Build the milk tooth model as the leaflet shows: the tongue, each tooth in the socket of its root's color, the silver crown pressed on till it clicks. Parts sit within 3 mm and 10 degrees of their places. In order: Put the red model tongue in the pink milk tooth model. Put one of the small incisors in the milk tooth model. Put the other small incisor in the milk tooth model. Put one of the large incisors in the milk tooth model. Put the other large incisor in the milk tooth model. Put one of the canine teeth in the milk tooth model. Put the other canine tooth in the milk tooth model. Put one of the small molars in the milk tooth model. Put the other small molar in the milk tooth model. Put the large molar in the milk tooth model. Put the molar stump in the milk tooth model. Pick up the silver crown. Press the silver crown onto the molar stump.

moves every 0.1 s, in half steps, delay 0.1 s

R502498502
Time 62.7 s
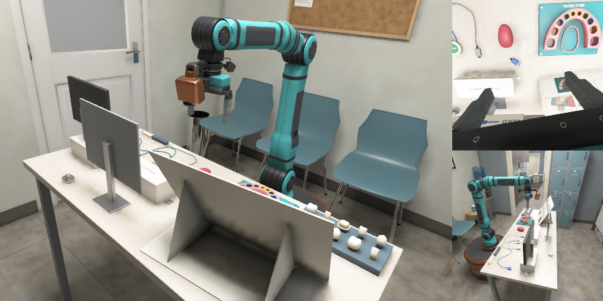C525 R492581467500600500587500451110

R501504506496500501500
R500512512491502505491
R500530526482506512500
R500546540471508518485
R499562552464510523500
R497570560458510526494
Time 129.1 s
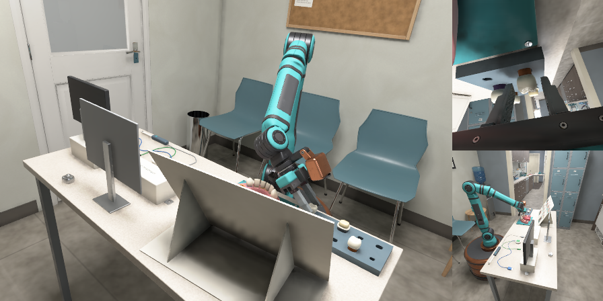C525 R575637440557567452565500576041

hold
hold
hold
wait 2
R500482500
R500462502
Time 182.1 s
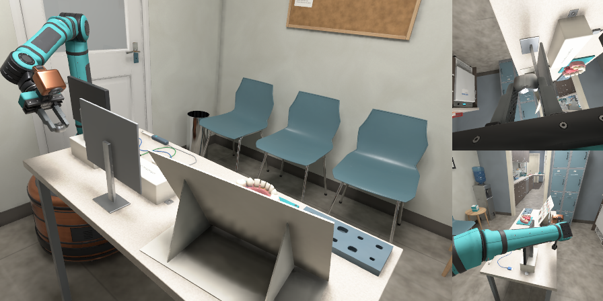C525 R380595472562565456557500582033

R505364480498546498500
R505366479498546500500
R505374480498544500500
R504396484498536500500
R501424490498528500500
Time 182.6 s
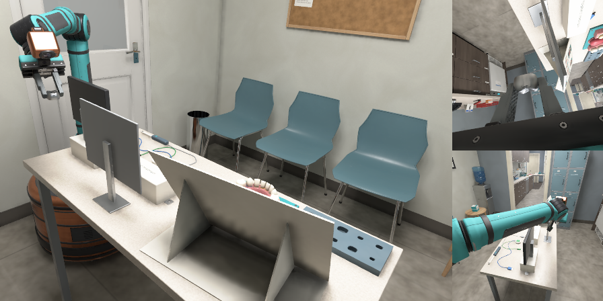C525 R381569468546565440580500561033

R501454496
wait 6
R497498504
hold
hold
R499498504 B501501500
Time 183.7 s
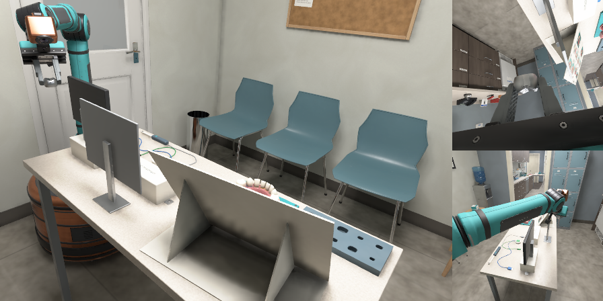C525 R381562467540564435585500553033

B504506500
B509513500
B514521501
B519529501
B523536501
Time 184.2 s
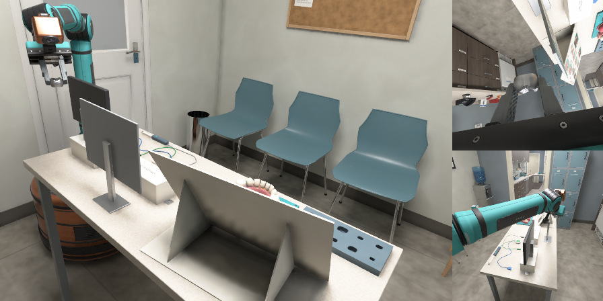C525 R386562470541564435585500553033

B528542500
B531546500
B535551501
B537556501
B540560501
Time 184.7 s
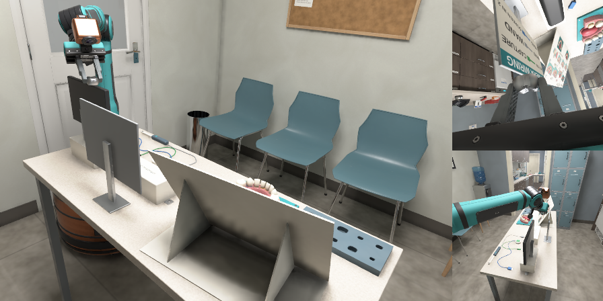C525 R408562482541564435585500553033

B542563501
B543564501
B543565501
B543565501
B542564501
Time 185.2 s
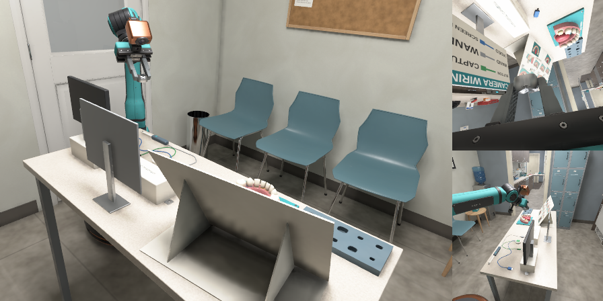C525 R441562502541564435585500553033

B541561501
B539558501
B537555501
B534551501
B530546501
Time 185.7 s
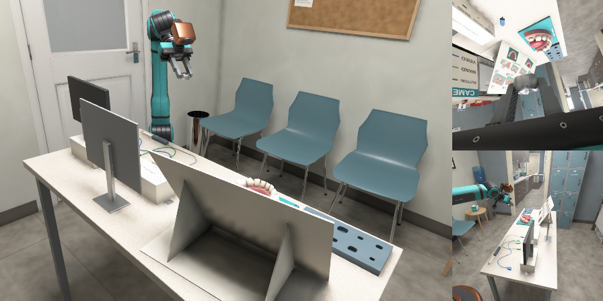C525 R472562520541564435584500554033

B526540501
B522533501
B518526501
B513519500
B508512500
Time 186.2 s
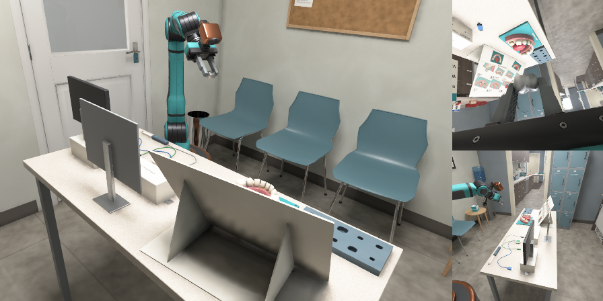C525 R492562533541564435584500554033

hold
hold
hold
hold
hold
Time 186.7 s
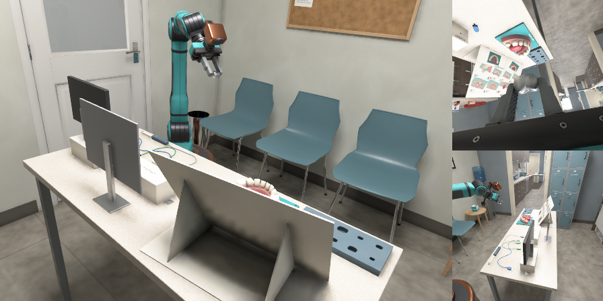C525 R495562534541564436584500554033

R501504492500506500500
R505514479500512500500
R510530455500526500500
R515544436498536500500
R519554422498544500500
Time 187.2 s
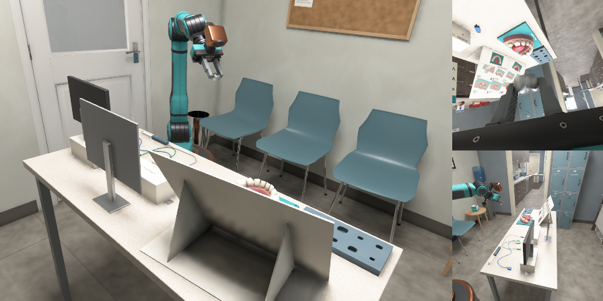C525 R496564531538565434587500549033

R518558414498548500500
R521560410500550500500
R519560410498552500500
R521562410498552500500
R521562410498550500500
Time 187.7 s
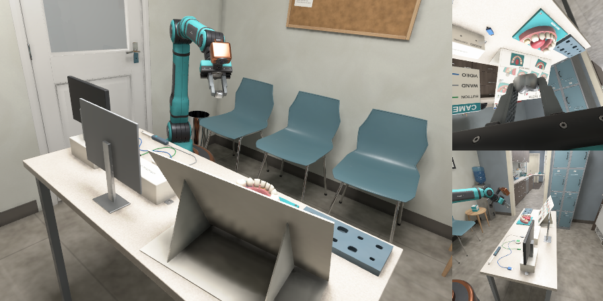C525 R500576513514565425598500518033

R521560410498550500500
R521562410500550502500
R519560412498552502500
R519562412498552502500
R521560412498552500500
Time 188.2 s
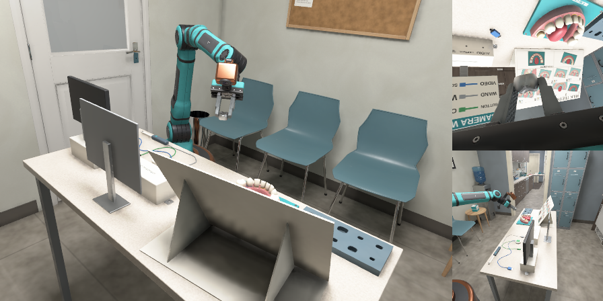C525 R504590495487565425599500483033

R521562412500550500500
R521564412500550500500
R521568412500550502500
R518572414498550502500
R518578416498548502500
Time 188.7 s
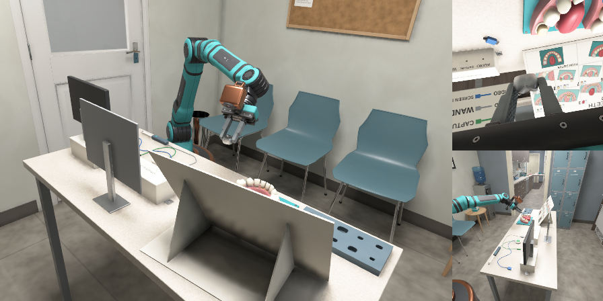C525 R508603476462565434586500450033

R517586424498544500500
R515590436500538500500
R510582457500526500500
R505564479500514502500
R501536494
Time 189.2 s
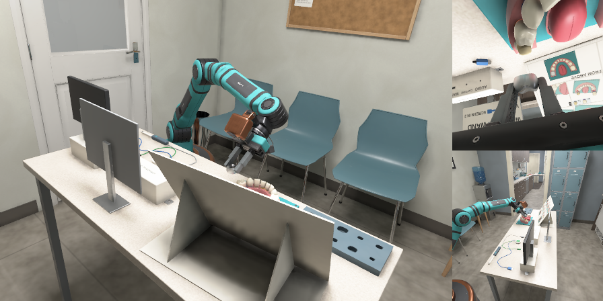C525 R512621461444565448568500427033

hold
hold
hold
hold
hold
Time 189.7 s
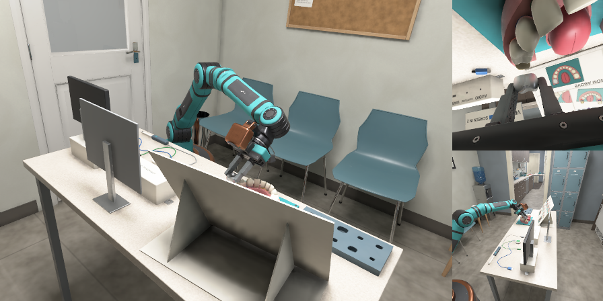C525 R512626460442564449566500425033

R498506502
R498518502
R498530502
R498534502
R499530504
R499524504
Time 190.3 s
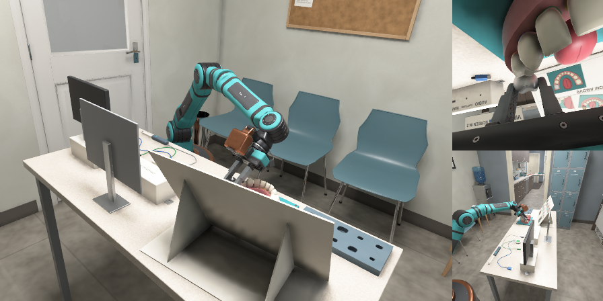C525 R512631460443564449566500425033

R499520504
R500516502
hold
hold
hold
R500508502
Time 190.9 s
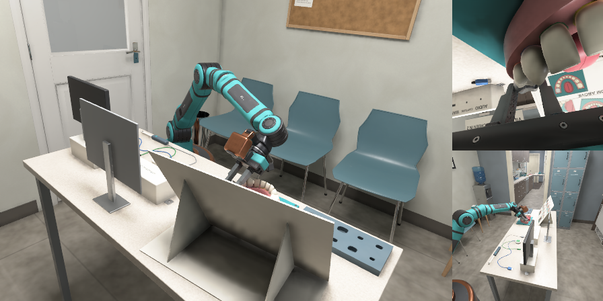C525 R512633460442563449566500425033

R500502502
R500498502
R500492502
hold
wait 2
R499490504
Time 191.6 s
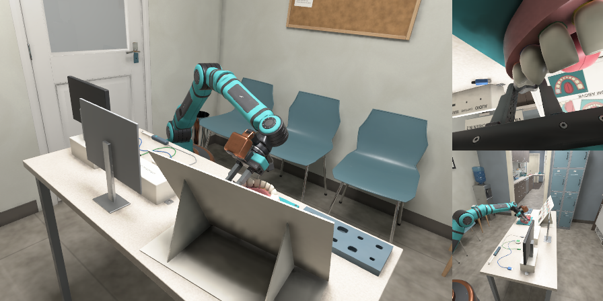C525 R512633460442564449566500425033

R499490504
hold
hold
R500494502
hold
hold
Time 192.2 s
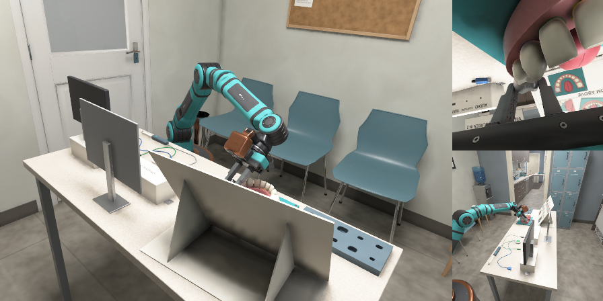C525 R512632460442564449566500425033

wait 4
R500494502
hold
hold
hold
R499502504
R499508504500500498511
hold
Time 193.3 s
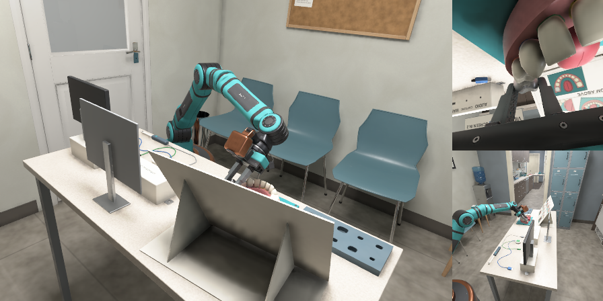C525 R512632460442564449566500425033

hold
hold
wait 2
R500480502
R499458504500500500503
R498422512
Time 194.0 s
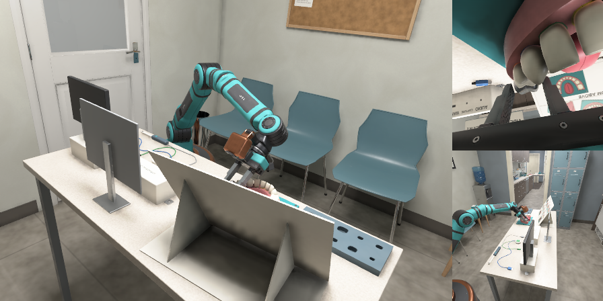C525 R512633460443565449566500425044

R498398530500500500510
R497390560
R497398591498500500510
R496414615
R495426619500500500503
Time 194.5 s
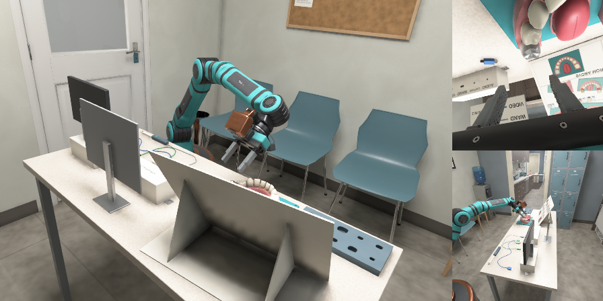C525 R512616467443565449566500425067

R494444602
R495460576
R498478544
R499488522
hold
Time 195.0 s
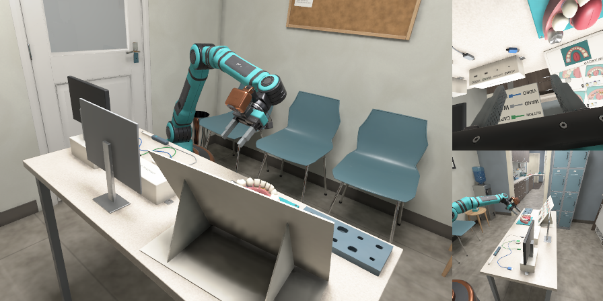C525 R511605486443564449566500425070

hold
hold
hold
hold
hold
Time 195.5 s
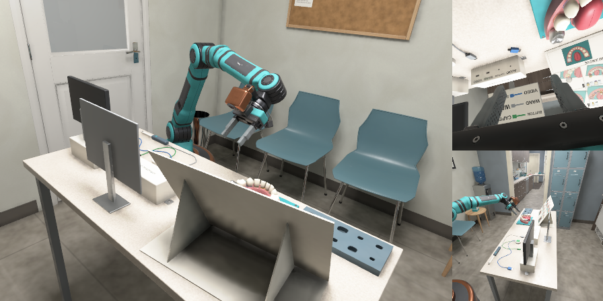C525 R511605486443565449566500425070

hold
hold
hold
